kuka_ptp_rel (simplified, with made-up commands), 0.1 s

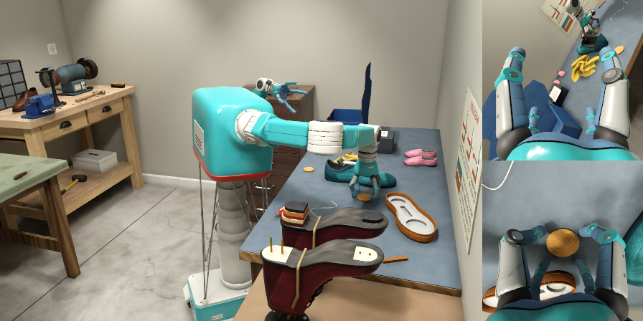R joints 53 96 -57 119 93 -76 36, 372 -430 23, -1 0 -100, 100 4 -1, 67, tips 0 -40 123, 41 0 123, 0 40 123, -41 0 123. L joints 24 41 13 137 -82 67 -110, 374 173 245, 33 -93 -16, -94 -31 -11, 126, tips 0 73 123, 73 0 123, 0 -73 123, -73 0 123. Torso joints 320. Base. Camera -372 -1543 668, 25 90 -36, 96 -29 -6

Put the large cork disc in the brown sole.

R: PTP_REL {A1 -0.32, A2 -0.25, A3 -0.19, A4 -0.14, A5 -0.42, A6 0.35, A7 0.03}
R: GRIP(67.9)
